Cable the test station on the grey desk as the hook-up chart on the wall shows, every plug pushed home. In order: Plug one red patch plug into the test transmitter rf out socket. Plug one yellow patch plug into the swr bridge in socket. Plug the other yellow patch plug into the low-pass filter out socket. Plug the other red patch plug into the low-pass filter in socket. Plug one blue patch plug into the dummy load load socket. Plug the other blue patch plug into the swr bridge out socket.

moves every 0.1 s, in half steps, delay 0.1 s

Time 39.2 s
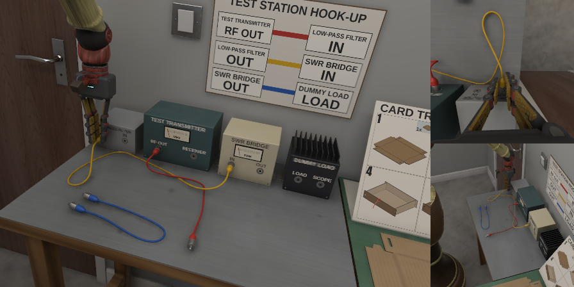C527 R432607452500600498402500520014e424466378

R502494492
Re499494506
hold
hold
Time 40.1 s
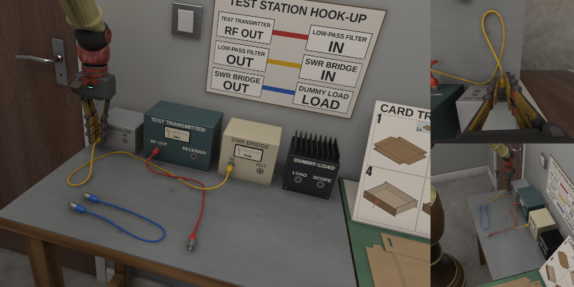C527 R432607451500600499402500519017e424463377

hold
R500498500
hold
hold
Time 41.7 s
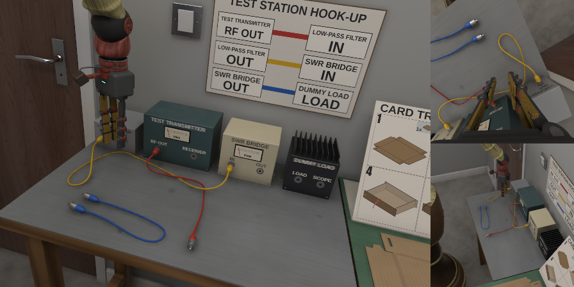C527 R452596429500600500432500573031e434447362

R561498433500578500500
R559498432498578499500
R560498435498576499500
R561498433500576500500
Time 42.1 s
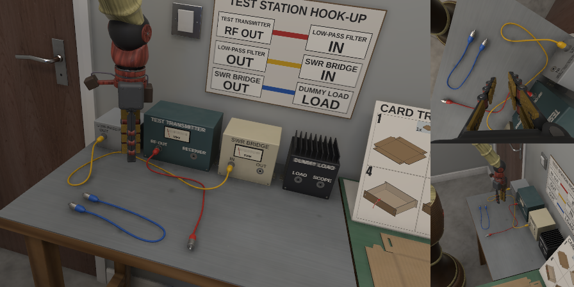C527 R464596416500600501482499598031e441444355

R559498432500576500500
R559498432498576499500
R561496433498578499500
R561498433498578499500
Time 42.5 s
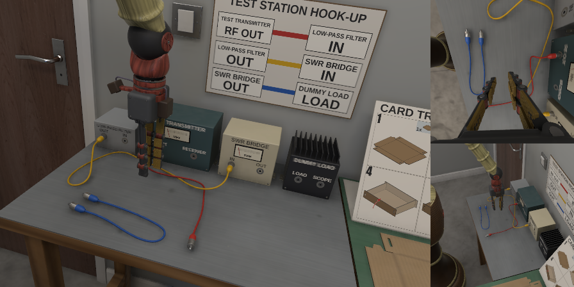C527 R477596402500600501537500593031e449441349

R560498435498576499500
R558500434498576499500
R558502434500576500500
R558508434500576500500
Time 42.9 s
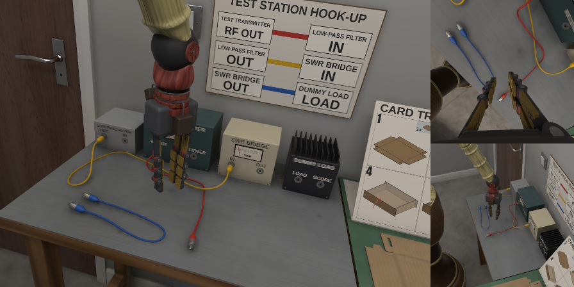C527 R490597389500600500581500558031e456440342

R556514437498576499500
R545520449498568499500
R534520462499558497500
R517514477499536497500
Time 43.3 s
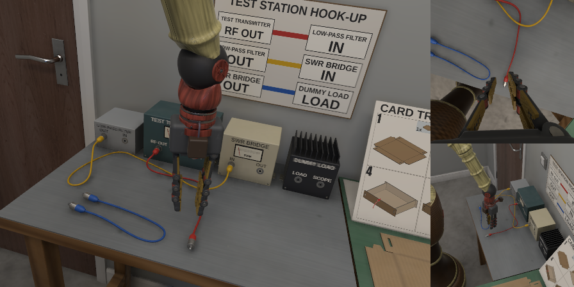C527 R502600376499600500600501508031e464441336

R506504489499516497500
hold
Re510502510
hold
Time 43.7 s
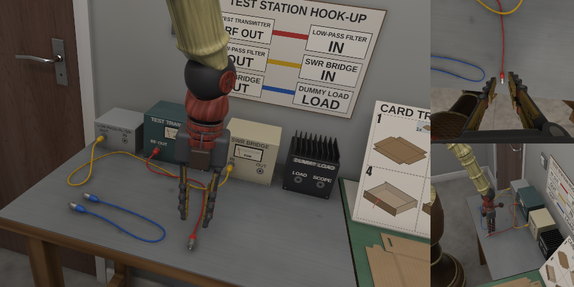C527 R504602373500600500600500491031e466443335

R499498497
R498498499500500500500
hold
R498498499500500500495
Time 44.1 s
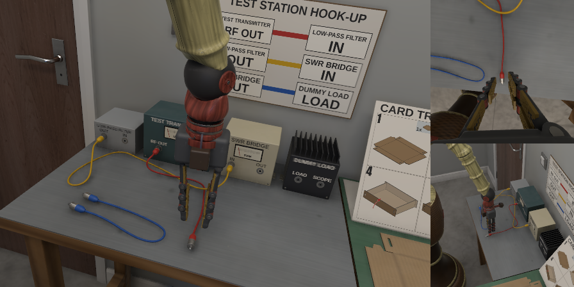C527 R504602373500600500600500491031e467443336

R498508499498500499500
R499524502497500501500
R498540504497500501500
R498546504497500501500
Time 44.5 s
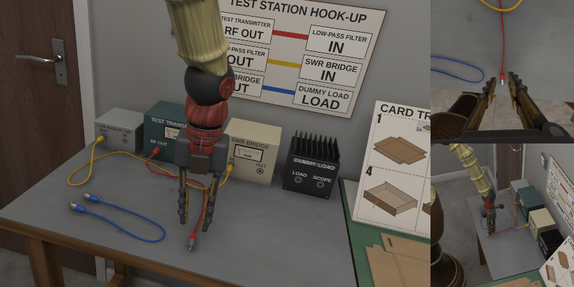C527 R504606373499600498600500491031e468445338

R497540501498502499500
R496528498
R496518498
R497512496
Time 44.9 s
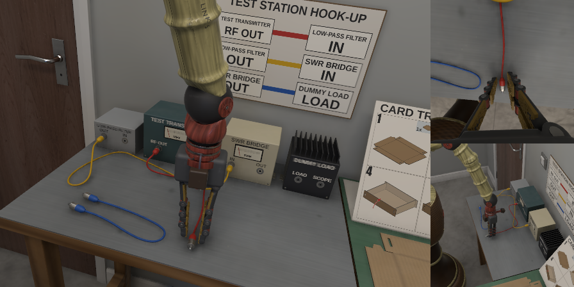C527 R504614374499600497599500490026e471451342

R496506498
R498500499
hold
R498496499500500500475
hold
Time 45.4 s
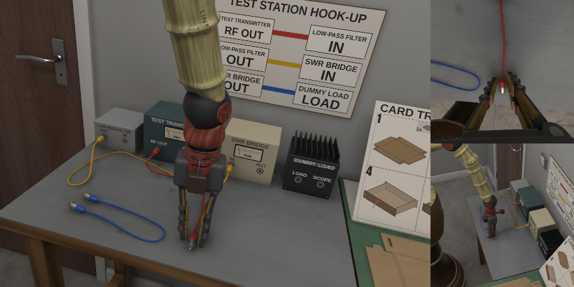C527 R504616374499600497599500490026e472453343

hold
hold
hold
hold
hold
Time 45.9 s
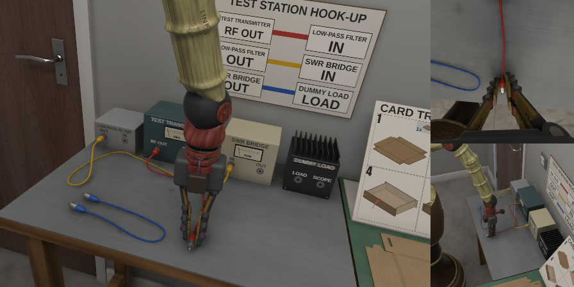C527 R504616374499600497599500490015e472453343

hold
hold
hold
hold
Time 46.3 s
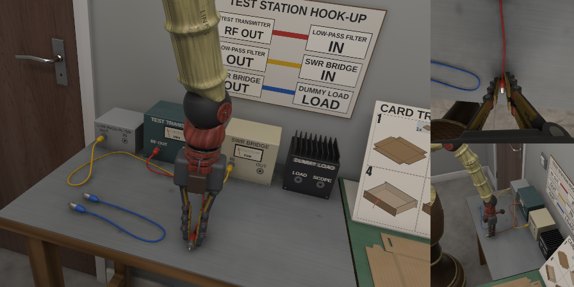C527 R504616374499600497599500490014e472453343

hold
hold
hold
R496496500
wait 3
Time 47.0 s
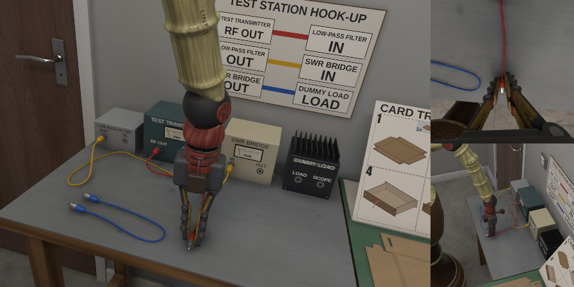C527 R504616374499600497599500490013e472453343

R495476502
R492454507500494500500
R483434518501478498500
R472428526500460500500
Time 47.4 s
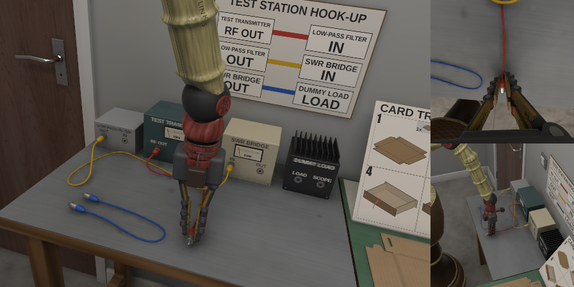C527 R504612375500600497600500491013e470450341

R461436538500442500500
R452450551499428502500
R444470558499420502500
R439484563500420500500
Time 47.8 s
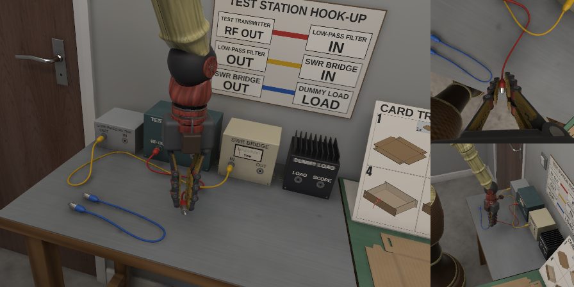C527 R496599382501600498595499530013e460441341

R437494562502420501500
R437496562501420503500
R440496561501422503500
R441496564502422501500
